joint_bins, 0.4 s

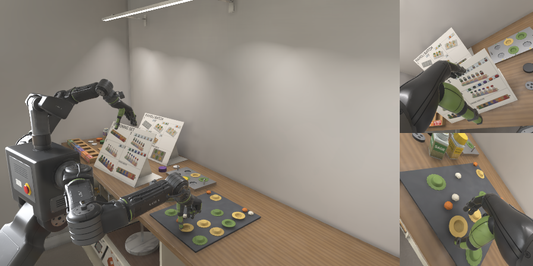R joints 90 120 -83 111 107 -62 -26, 282 -535 51, 1 -1 -100, 97 23 0, 62, tips 15 8 125, 24 85 125, 6 85 125, -9 40 66, -21 40 59. L joints 133 15 -85 89 96 -97 75, 425 -12 318, 0 0 -100, -100 0 0, 96, tips 15 12 123, 21 -106 124, 4 -106 125, -13 -107 122, -28 -104 102. Torso joints 334. Base. Camera -457 -1135 645, 78 58 -25, 60 -80 3

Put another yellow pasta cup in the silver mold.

130 128 113 126 126 139 124 159 128 130 128 128 126 128 128 126 128 128 128 128 128 128 128 128 128 128 127 128 128 127 255 128 128 128 128 128 128 128 128 128 128 128 128 128 128 128 127 128 128 128
